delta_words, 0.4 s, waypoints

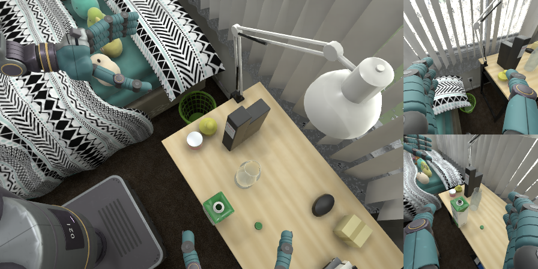R 79 715 -29, 11 44 89, 99 -12 -7, 202, tips 0 -119 232, 37 116 235, 0 116 235, -37 116 235. L -216 752 546, 92 30 26, 24 10 -97, 202, tips 0 120 232, 37 -117 234, 0 -117 234, -37 -117 234. Camera 1778, 0 94 34, 100 0 0

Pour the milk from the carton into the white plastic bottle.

R left 1 down 26 L down 26
